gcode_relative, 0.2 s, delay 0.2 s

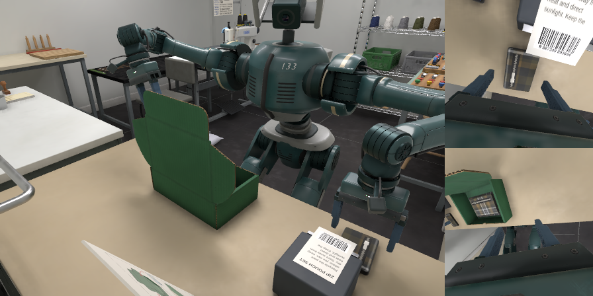R 418 -235 203, 0 34 -94, -3 -94 -34, 65. L 399 412 58, 1 0 -100, 3 -100 0, 100. Base. Camera 930 487 501, -67 -58 -47, -65 76 -1

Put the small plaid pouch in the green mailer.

T2 G91 G1 X-0.9 Y-0.5 Z-14.2 A0.0 B0.1 C0.7 S99.8
